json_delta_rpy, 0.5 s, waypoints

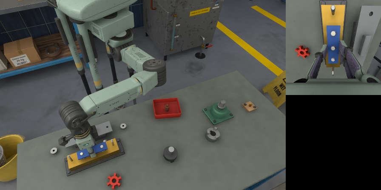R 558 -444 933, 0 0 -100, -93 36 0, 33. Base. Camera 958 -509 1670, -48 43 -77, 68 73 -2

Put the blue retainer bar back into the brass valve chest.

{"arm": {"rotation": {"roll": -0.1, "pitch": -0.3, "yaw": 0.4}, "grip": 0.41}, "base": {"forward": -0.1, "left": 0.3, "turn_left": 0.0}}
